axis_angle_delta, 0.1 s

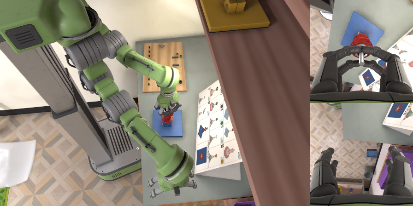R 192 -622 262, 0 0 -100, 98 -18 0, 126, tips 18 -74 147, 18 74 147, -18 74 147, -18 -74 147. L 324 -285 151, 0 0 -100, 100 8 0, 0, tips 19 8 131, 18 -8 131, -18 -6 131, -18 7 130. Base. Camera 110 -768 1062, 16 51 -85, 92 -38 -5

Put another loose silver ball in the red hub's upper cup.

right position: 0.0 0.0 0.0; rotation: 0.06 -1.00 0.07 0.1
left position: 0.0 -0.2 -0.4; rotation: -0.60 -0.79 0.15 0.1; gripper: 0.0
base: 0.0 0.0 0.0
